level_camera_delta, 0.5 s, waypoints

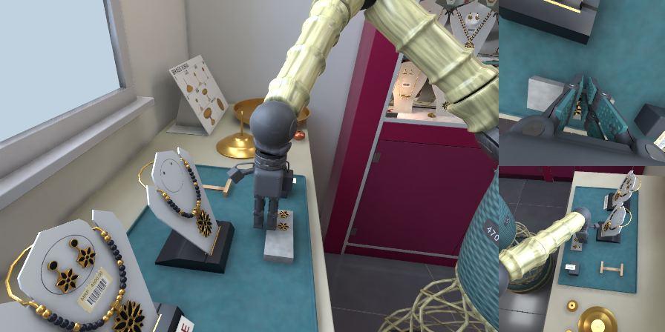R 53 415 478, 0 100 0, 14 0 99, 9. Base. Camera 457, 2 50 87, 100 -4 0

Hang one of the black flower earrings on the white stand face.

R441377466509500566491
